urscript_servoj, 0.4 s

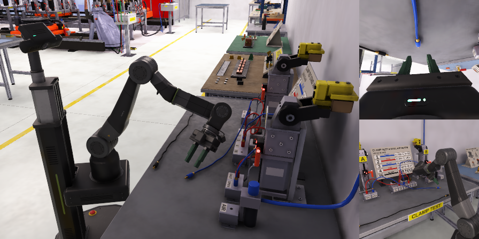R joints 21 38 73 -35 97 -50, 436 -336 916, -58 -39 -72, 56 -83 0, 40. Torso joints 271. Base. Camera 249 -1301 1548, 13 90 -42, 99 -14 -1
servoj([0.3639, 0.6698, 1.2694, -0.6102, 1.6849, -0.8757])
rq_move(162)
set_torso([0.271])
set_base([0.000, 0.000, 0.0000])

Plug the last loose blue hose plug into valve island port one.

servoj([0.3682, 0.6719, 1.2736, -0.6187, 1.6802, -0.8766])
set_base([0.000, 0.000, -0.0001])
